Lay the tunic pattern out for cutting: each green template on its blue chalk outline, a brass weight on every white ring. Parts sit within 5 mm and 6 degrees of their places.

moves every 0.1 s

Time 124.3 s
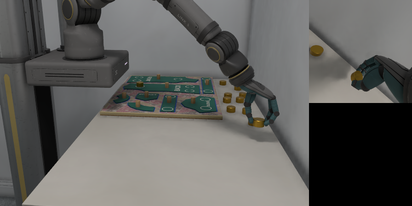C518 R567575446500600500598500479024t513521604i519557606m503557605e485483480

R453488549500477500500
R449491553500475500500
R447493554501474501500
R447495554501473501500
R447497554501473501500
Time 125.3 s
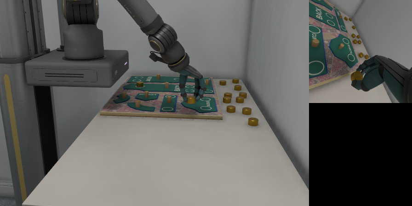C518 R525572489500600499588500548024t513521604i518557606m503557605e452467470

R449510551501475500500
R457517544501479501500
R466522535501483501500
R479525523
R489523512
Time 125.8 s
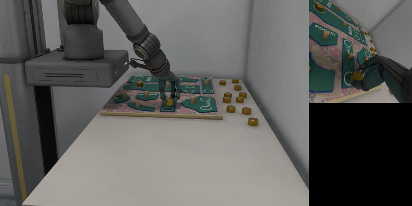C518 R510580504500600500573500568024t513521604i518557606m503557605e448471467

R496517505500498500500
R499510501500499500500
R500505500
Rt501509498i499493498m500497499
Rt500503500i500498500m500499500
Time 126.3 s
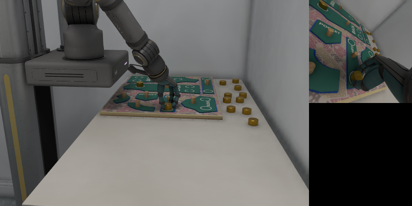C518 R510583505500600500573500569024t513521604i518557606m503557605e449474465

R500499500t500499500i500501500m500501500
Rt500499500i500502500m500502500
Rt500499500i500502500m500502500
Rt500498500i500502500m500503500
Rt500495500i500506500m500505500
Rt500495500m500506500
hold
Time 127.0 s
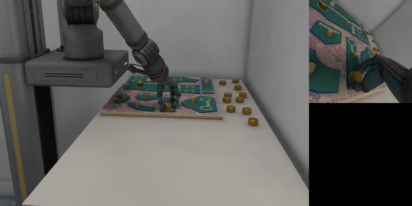C518 R510583505500600500573500569035t513516605i518564606m503563605e449474465

Rm501502500
hold
R501495500
R501486500
R503478500
R506475500500501500500
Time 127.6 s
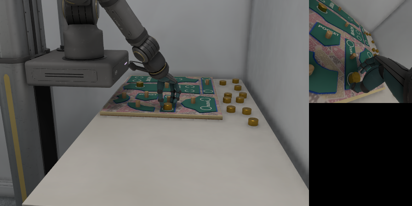C518 R510580505500600500573500569039t513514605i518565606m504565605e448471467

R518477500500503500500
R535483499500505500500
R552488499500507500500
R565491499500509500500
R572494499500511500500
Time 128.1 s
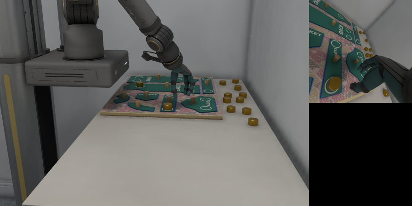C518 R524573505500600500577500564039t513514605i518565606m504565605e456467471

R576496499500512500500
R577498499500512499500
R577500499500512499500
R576505499500512499500
R576512499500512499500
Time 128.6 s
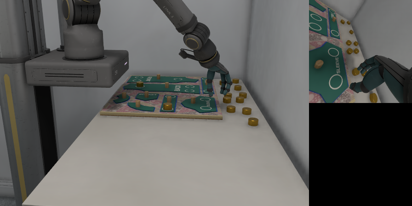C518 R554573504499600500586500551039t513514605i518565606m504565605e477472480

R569519499500510499500
R558523499499509499500
R541522499
R524516499499504500500
R511510499
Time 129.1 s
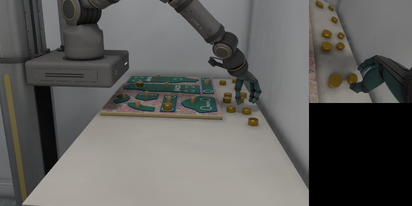C518 R575580504500600500591500541039t513514605i518565606m504565605e492484488

hold
hold
hold
hold
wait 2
R500504499
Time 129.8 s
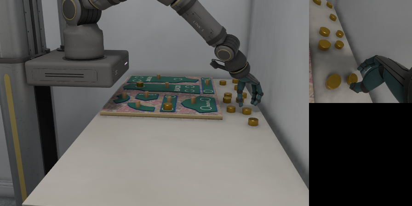C518 R576581503500600500592500540039t513514605i518565606m504565605e493485489

R499509499
R499514499
R499515499t500504500i499496500m500497500
R500513499t500506500i499494500m500495500
R500509499t500506500i500493500m500495500
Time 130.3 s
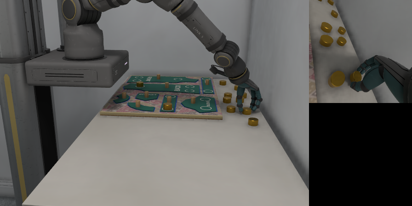C518 R576586503500600500592500540031t513518605i517561606m504562605e493488488

Rt500505500i500493500m500495500
R500502500t500505500m500495500
Rt500500499i500499499m500495500
Rm500495500
R500499500t500505499i500494499m500499499
R500497500t501511498i500491499m500499499
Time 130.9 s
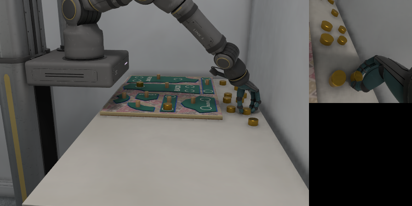C518 R576587503500600500592501540026t513518604i518557605m504556606e494490488

R500491500t501513498
R500485500t501511498m500498499
R500480500i499492498
R500479500
R500483500t501511498i499490497m500497499
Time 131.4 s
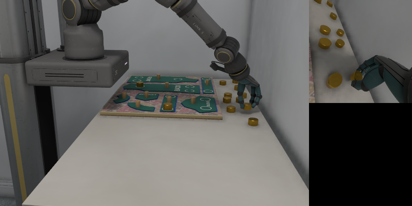C518 R576582503500600500592500540024t513520605i518557606m504557605e493486489

Rt501512497
Rt501514497i499489497
hold
R500499499
hold
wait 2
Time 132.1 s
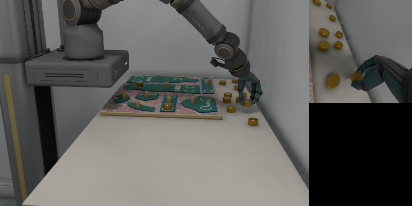C518 R576580503500600500592500540024t512520605i518557606m503557605e492484489

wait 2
R497491502e498491503
R492484507e494481505
R480480518e489471506
R468482529e484467505
R457488540e482466506
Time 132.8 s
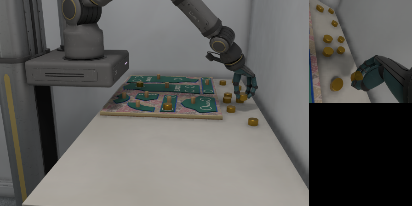C518 R571575508500600500592500540024t512520605i518557606m503557605e489477490

R450493546
R446499549
R447505549
R454513543
R463521534e503505499
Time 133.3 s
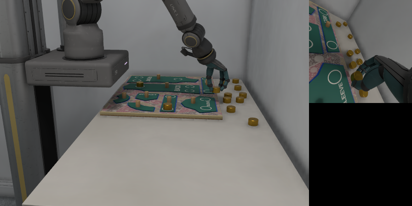C518 R554574524500600500592500540024t512520605i518557606m503557605e484467494

R476524522e508514494
R487523511e509518492
R495517504e507514494
R498511501e505510496
Re503505498
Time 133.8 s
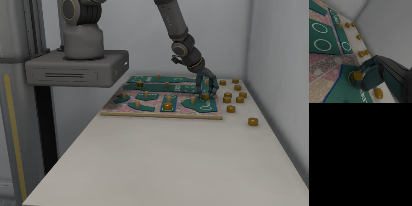C518 R546583532500600500592500540024t512520605i518557606m503557605e487472492

Rt501510498i500491498m500498500
Rt500503500i500497500m500499500
R500499500t500499500i500501500m500501500
Rt500499500i500501500
Rt500498500i500502500m500502500
Rt500498500i500502500m500503500
Rt500495500i500507500m500506500
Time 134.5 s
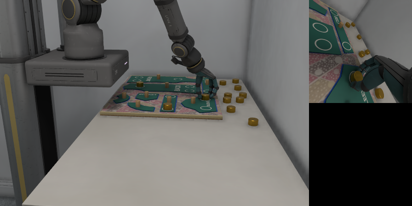C518 R546583532500600500592501540029t512518605i518559606m503559605e487472491

Ri500507499m500506500
hold
Ri500502500
Ri499500500
R501495499i500499500
R500486499
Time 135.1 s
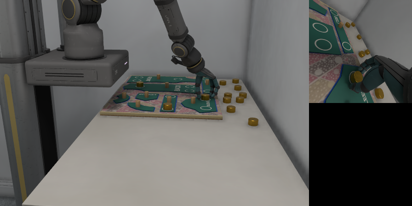C518 R546583532500600500592501540039t512513605i518565606m503565605e487472492

R502478498
R503474495500498500500
R511477486500494500500
R522484473501488500500
R532493459501483500500
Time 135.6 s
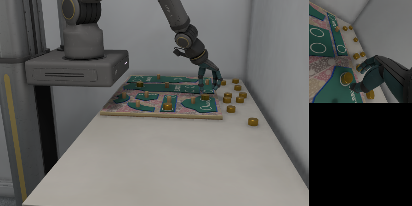C518 R549575529500600500589500545039t512513605i518565606m503565605e483467492

R540504449500479500500
R539513448500479500500
R534520453500481500500
R524520465500486500500
R514515479
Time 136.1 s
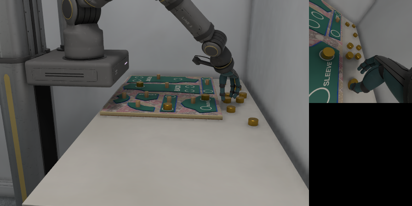C518 R562579511499600500575500567039t512513605i518565606m503565605e486482481

R506509490
R502504497
hold
hold
hold
R500504500
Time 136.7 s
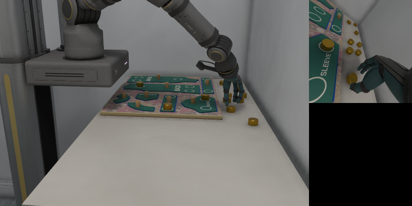C518 R564581508500600500573500569039t512513605i518565606m503565605e487485480

R500509500
R500514500
R500515500t501504500i500497500m500497500
R500513500t501506500i500494500m500495500
R500509500m500495500
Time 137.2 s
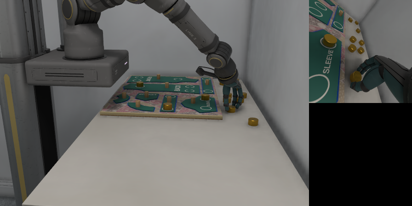C518 R564586508500600500573500569032t513517605i518561606m503562605e488489480

R500505500t500506500i500494500m500495500
Rt500506500i500494500m500495500
Rt500506500i500499500m500495500
Rt500500499m500494500
R500499500t500506498i499495498m500499499
R500498500t501510497i499491498m500498498
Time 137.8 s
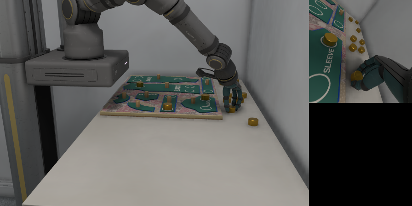C518 R564587508500600500573500569026t513519605i518559606m503556606e488490480

R500492500t501512497
R500485500i500493499
R500479500m500497499
R500478500i500492498
R500483500
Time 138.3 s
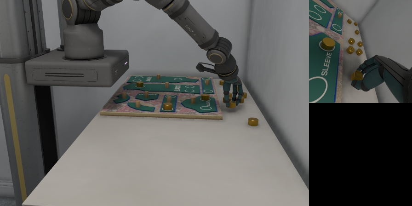C518 R564582508500600500573500569024t513521604i518558606m503557605e487486480

Rt500512497i499490497m501496499
Rt501513497
hold
Rm500496499
hold
R498495500
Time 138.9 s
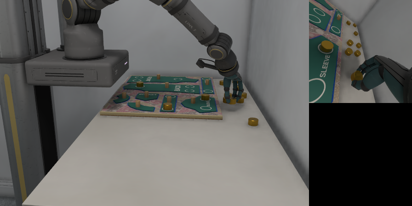C518 R564580508500600500573500569024t512521604i518557605m503557605e486484481

R495488502500499500500
R486482508500497499500
R474481517500495500500
R461484525500492500500
R451488532500490500500
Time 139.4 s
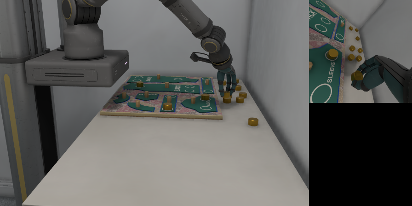C518 R558574513500600500569500572024t512521604i518557605m503557605e482478480

R444492536500488500500
R441495538500488500500
R440498538500488500500
R439501538500488501500
R440504538500488501500
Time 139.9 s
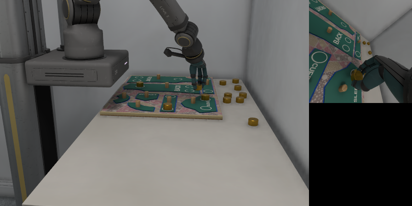C518 R537572526501600500559500581024t512521604i518557605m503557605e474469479

R441507538501488501500
R448513533501489500500
R459520526501491500500
R472523518
R485522510500497501500
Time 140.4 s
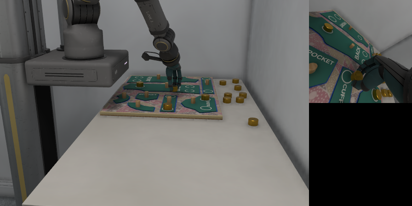C518 R516578540501600500546499589024t512521604i518557605m503557605e474471478

R493518505
R498512501
R499507500
hold
Rt501507499i500495499m500498499
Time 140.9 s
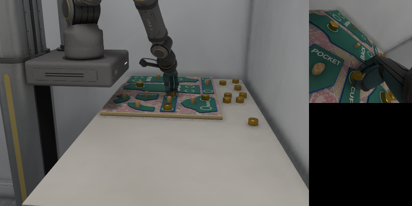C518 R514583541500600500545500590024t512521604i518557605m503557605e477474477

Rt500501500i500499500m500499500
R501499500t500499500i500501500m500501500
Rt500499500i500502500m500502500
Rt500498500i500502500m500503500
R500499499t500498500i500503500m500503500
Rt500494500i500506500m500506500
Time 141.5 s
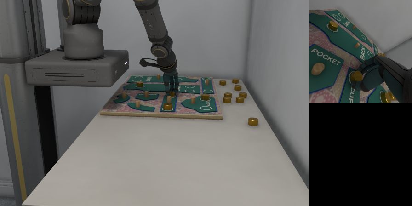C518 R514583541500600500545500589030t512518605i518560606m503560605e477474478

Rt500495500
Rt500497500m500504500
hold
R500498500
R500492500
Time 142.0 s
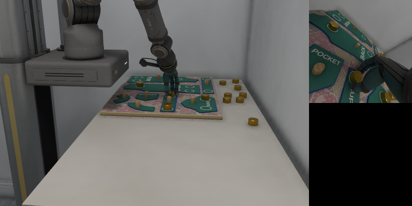C518 R514583541500600500545500590039t512514605i518565606m503565605e477474478

R501484500
R503477500
R507475501500502500500
R519479503500505500500
R533485504500509500500
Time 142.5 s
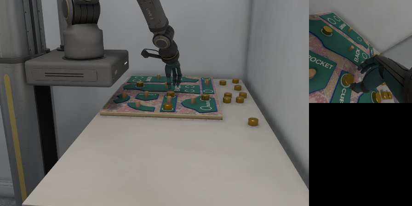C518 R517575541500600500547500588039t512513605i518565606m503565605e473468480

R548490506500512500500
R559493508500515500500
R565495509500517499500
R568497510500518499500
R569499510500519499500
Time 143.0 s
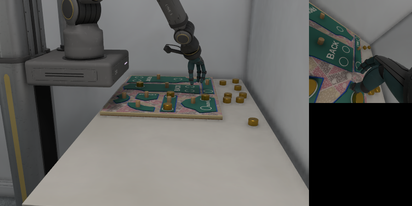C518 R541573544500600500565500576039t512513605i518565606m503565605e482467490

R569502510500519499500
R568509509500519499500
R564517509500517499500
R554521507500514499500
R541521505500511499500
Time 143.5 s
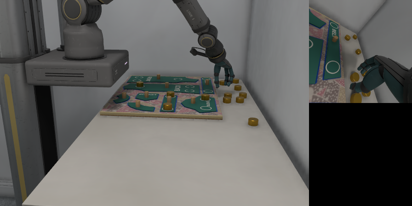C518 R566578548500600500580500559039t512513605i518565606m503565605e495474505

R525516503
R512511501
hold
R501502499500501500500
hold
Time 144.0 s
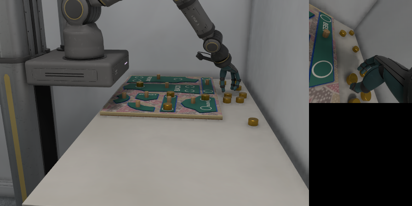C518 R570581549500600500583500556039t512513605i518565606m503565605e498479509

hold
hold
R500504499
R499509499
R499514499
R499515499t501505500i500496500m500497500
